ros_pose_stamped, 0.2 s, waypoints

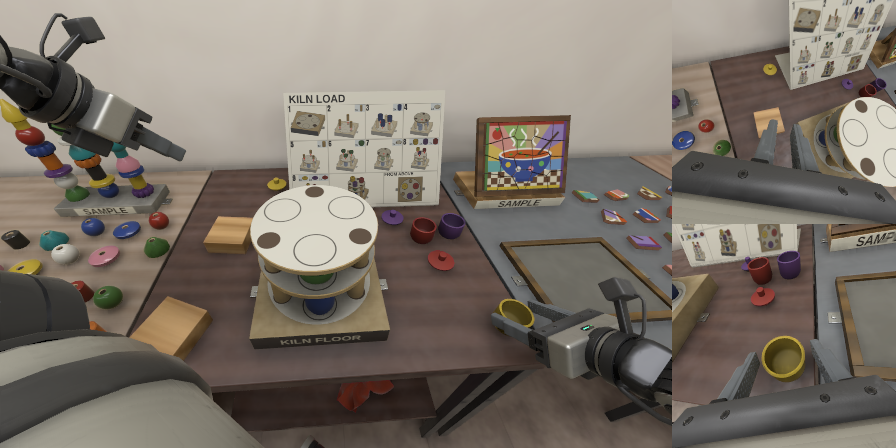R 481 -101 41, 51 61 -61, 77 -64 0, 71. L 302 468 276, 64 3 -77, 5 -100 0, 19. Base. Head 32 43. Camera 111 44 473, 63 39 -68, 53 -85 0
right_pose: {position: {x: 0.4808, y: -0.1007, z: 0.0407}, orientation: {x: -0.811, y: -0.382, z: -0.401, w: 0.187}}
right_gripper: {position: 0.0713}
left_pose: {position: {x: 0.3017, y: 0.4676, z: 0.2759}, orientation: {x: -0.939, y: -0.024, z: -0.343, w: 0.008}}
left_gripper: {position: 0.0194}
base: {forward: 0.0000, left: 0.0000, turn_left: 0.000}
head: {pan: 0.555, tilt: 0.742}

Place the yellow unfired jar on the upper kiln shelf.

right_pose: {position: {x: 0.4815, y: -0.0979, z: 0.0327}, orientation: {x: -0.813, y: -0.378, z: -0.402, w: 0.186}}
left_pose: {position: {x: 0.3024, y: 0.4666, z: 0.2755}, orientation: {x: -0.940, y: -0.023, z: -0.340, w: 0.006}}
head: {pan: 0.556, tilt: 0.739}
